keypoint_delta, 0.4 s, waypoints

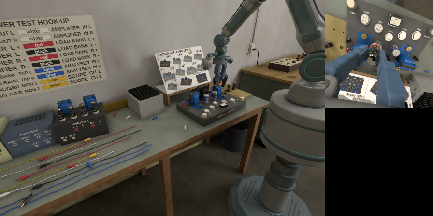R 349 389 1058, 0 100 1, -86 1 -51, 26. Base. Camera 589, -3 49 87, 100 7 0

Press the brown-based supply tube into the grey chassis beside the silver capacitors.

R471549449476500486521499512 B500500500
